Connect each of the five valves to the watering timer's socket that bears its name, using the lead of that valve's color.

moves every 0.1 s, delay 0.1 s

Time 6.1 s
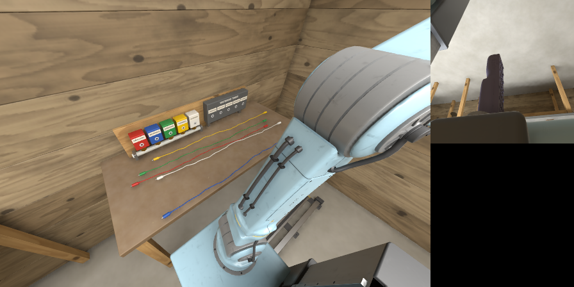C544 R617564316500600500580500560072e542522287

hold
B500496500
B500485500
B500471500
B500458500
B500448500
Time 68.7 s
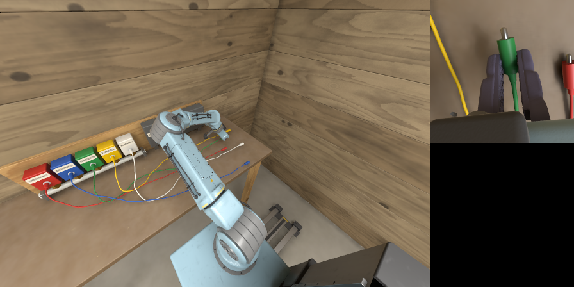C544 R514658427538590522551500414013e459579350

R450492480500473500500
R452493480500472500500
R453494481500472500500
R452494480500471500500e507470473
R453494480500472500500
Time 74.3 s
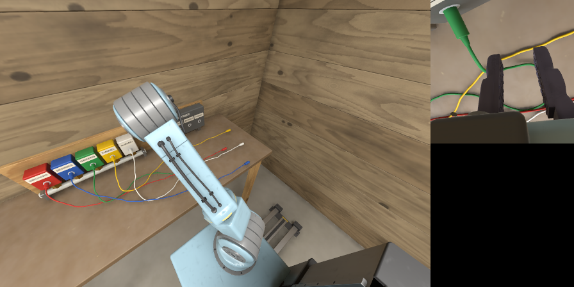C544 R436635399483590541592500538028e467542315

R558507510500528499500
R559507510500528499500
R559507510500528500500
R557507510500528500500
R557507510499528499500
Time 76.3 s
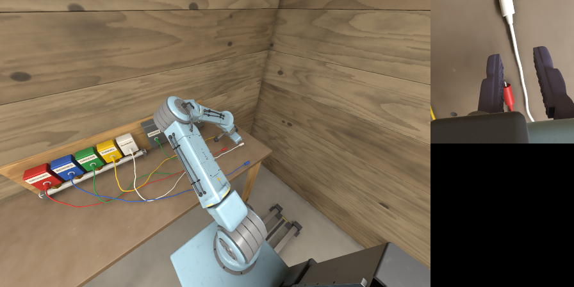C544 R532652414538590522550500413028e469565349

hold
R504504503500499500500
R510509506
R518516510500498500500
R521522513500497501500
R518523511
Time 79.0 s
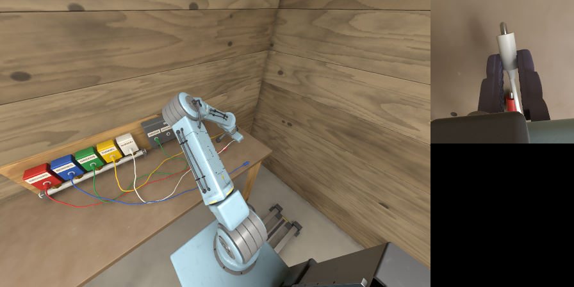C544 R531655419533590529566500425013e475562350

R451493494499470500500
R452493494499470500500
R453493494500471501500
R452493494500471501500
R453493494500471500500
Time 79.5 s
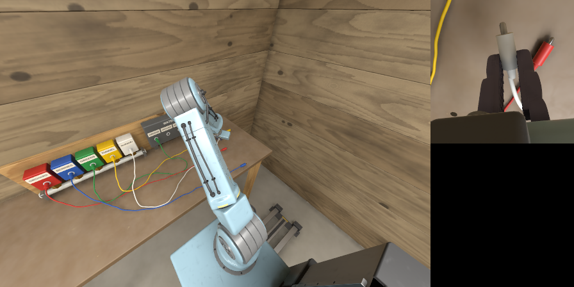C544 R504650416513590541595500470013e483547339

R452493493500470500500
R452492492500471501500
R452492493500471501500
R452493492500471500500
R452493493500472500500
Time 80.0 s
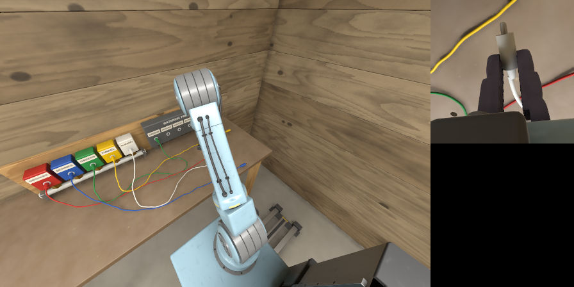C544 R478646412489590542597500525013e492541336

R451493494499475500500
R454497499499483500500
R461500504500492501500
R474502507500497501500
R487502508e487508503
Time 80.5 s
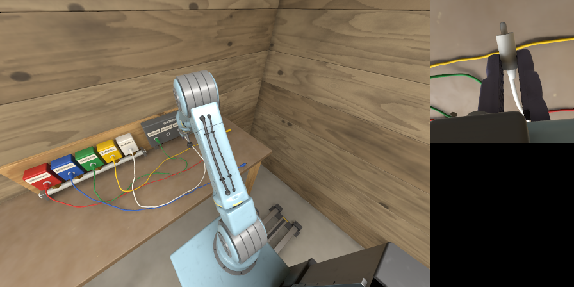C544 R454644411475590535581500559013e489543337

R495501505e491504501
R499501501e497501500
hold
hold
R501497506
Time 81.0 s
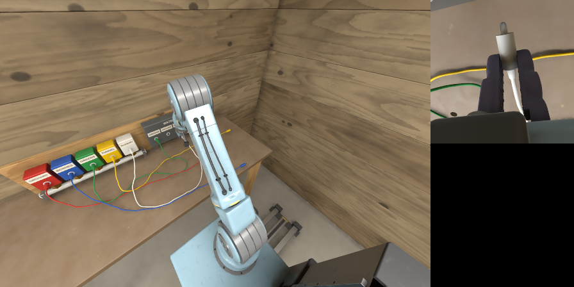C544 R450645413474590534580500560013e485545338

R501495512
R500495516
R498496516501500500500
R496497513
R495499509
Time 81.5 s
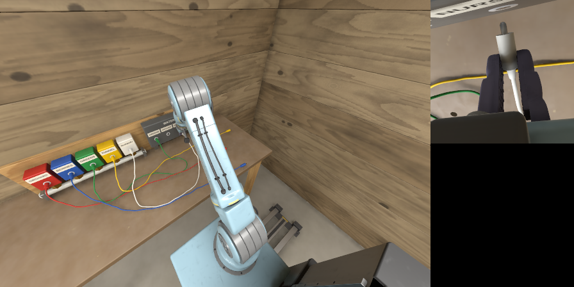C544 R450643419474590535580500560013e485547341

R495500507
R494500508
R494500509
R493500510
hold
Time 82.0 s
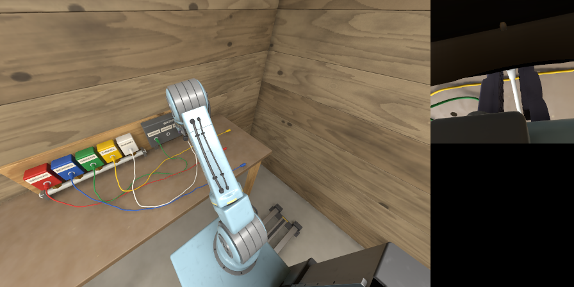C544 R448642422474590534580500559013e483549342

R495500507
hold
hold
R498500503
R501500499
R502500498
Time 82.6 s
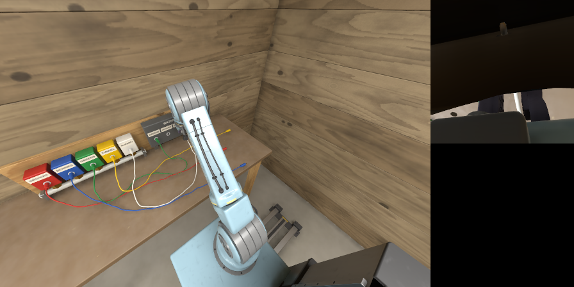C544 R448642422474590535580500560013e483549342

hold
hold
R500499499500500500514
hold
R499499500
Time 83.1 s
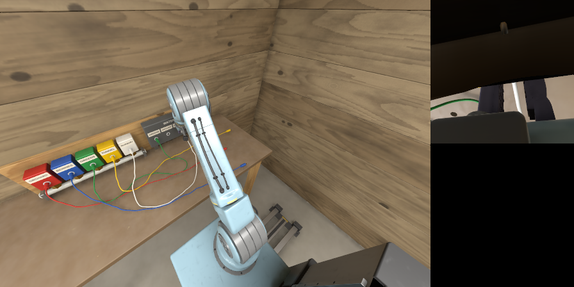C544 R448642422474590535580500560021e483549342

hold
hold
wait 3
R503495497500502500500
R506489493500504500500
R511485490500509500500
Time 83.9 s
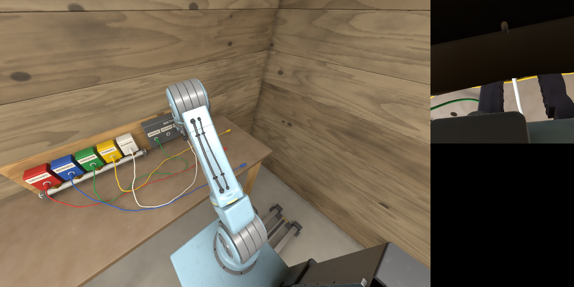C544 R448642422474590536581500559028e483548341

R517484488500516500500
R523488488500522500500
R526494489500525500500
R528501491500527500500
R529505491500528500500
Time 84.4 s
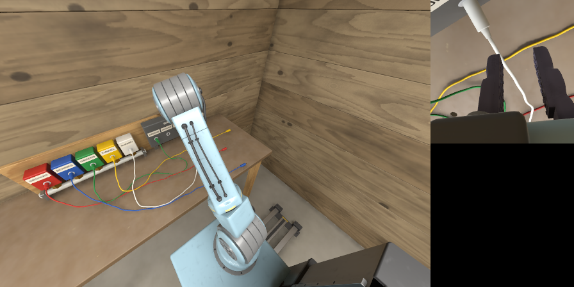C544 R458635416486590542595500530028e479542330

R530507492500528499500
R530507492500528499500
R529508492500527500500
R529508492500527500500
R530508492499527500500
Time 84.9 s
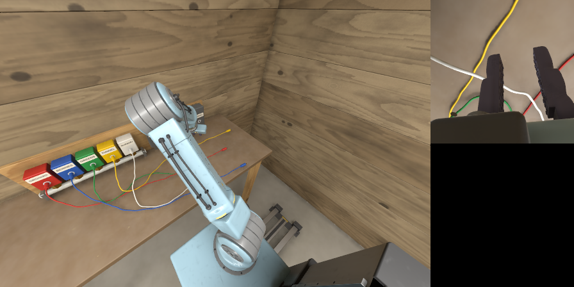C544 R474638411509590543598500479028e467546323

R529507492500527500500
R529508491500527499500
R529508491500527499500
R528509492500526500500
R528511492500525500500
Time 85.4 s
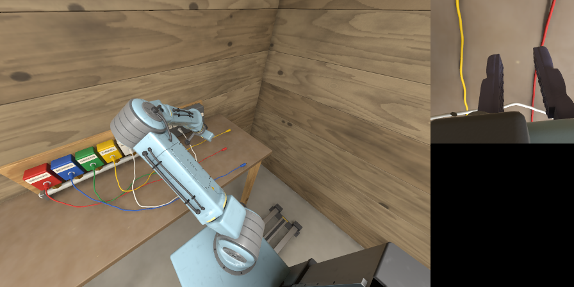C544 R490642407529590533575500433028e455555323

R525516493500519500500
R522520496499511500500
R515518498499505500500
R507512500
R501506500
